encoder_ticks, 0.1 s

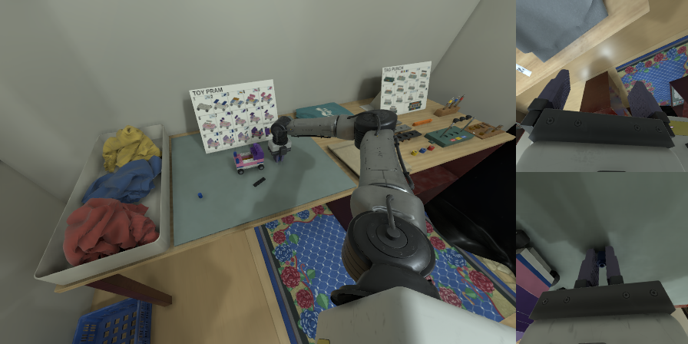R joints 78 97 -97 87 -88 71 39, 325 -693 27, 0 0 -100, -75 -66 0, 15. L joints 2 114 10 116 117 -90 28, 366 446 307, 0 0 -100, 0 -100 0, 94. Torso joints 229. Head -69 47. Camera 189 -74 598, 25 -63 -73, -93 -36 0
2937,3148,939,3043,1049,2855,2494,15,2073,3350,2161,3370,3381,1029,2364,94,229,1267,2583

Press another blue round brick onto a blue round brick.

2937,3148,940,3043,1048,2855,2494,7,2073,3350,2161,3370,3381,1029,2364,94,229,1267,2583
